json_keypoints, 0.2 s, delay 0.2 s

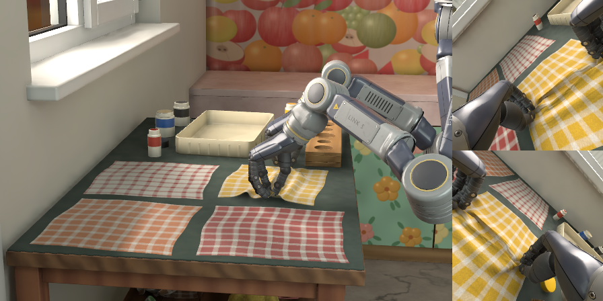R 481 -57 795, 2 0 -100, 100 5 2, 0, tips 16 31 124, 21 43 123, 4 45 124, -13 47 122, -28 49 109. L 497 135 795, 1 0 -100, -98 21 -1, 0, tips 16 -35 124, 22 -48 125, 4 -46 123, -12 -47 122, -28 -49 109. Base. Camera 400 1603 1278, 12 -96 -26, -99 -13 0
{"right": {"points": [479.1, -56.7, 915.4, 470.9, -57.2, 795.2, 490.9, -56.3, 795.5], "thumb": [15.6, 30.6, 124.2], "index": [21.2, 43.1, 123.1], "middle": [3.7, 44.6, 124.4], "ring": [-12.5, 46.6, 121.9], "little": [-28.0, 49.4, 108.7]}, "left": {"points": [495.3, 134.8, 914.8, 486.9, 136.6, 794.7, 506.5, 132.5, 794.9], "thumb": [15.7, -35.1, 123.5], "index": [22.1, -47.8, 124.7], "middle": [4.4, -46.5, 123.4], "ring": [-12.5, -47.3, 121.6], "little": [-27.7, -49.3, 109.4]}, "base": [0.0, 0.0, 0.000]}

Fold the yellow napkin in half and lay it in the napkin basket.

{"right": {"points": [480.0, -56.9, 933.4, 472.0, -57.5, 813.2, 491.9, -56.5, 813.5], "thumb": [16.2, 43.7, 120.5], "index": [20.2, 38.8, 121.5], "middle": [4.1, 42.4, 123.3], "ring": [-12.5, 46.5, 121.9], "little": [-27.7, 50.2, 108.7]}, "left": {"points": [495.0, 134.7, 933.3, 486.8, 136.5, 813.2, 506.3, 132.4, 813.4], "thumb": [16.5, -46.9, 119.8], "index": [20.3, -39.5, 121.0], "middle": [4.4, -46.0, 123.3], "ring": [-12.5, -47.2, 121.6], "little": [-27.5, -50.1, 109.3]}, "base": [-0.1, -0.1, 0.000]}
